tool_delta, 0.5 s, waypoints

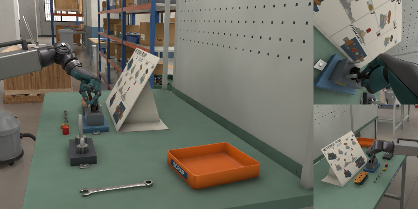R -231 295 1096, 9 86 -50, 99 -11 -2, 0, tips 15 40 120, 23 57 122, 6 49 121, -8 29 69, -16 30 60. Base. Camera 388, 1 26 97, 100 -3 0

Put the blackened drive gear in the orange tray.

R495502490500500500500t503521490i498489497m499491496r500500495l500501497 B500500500
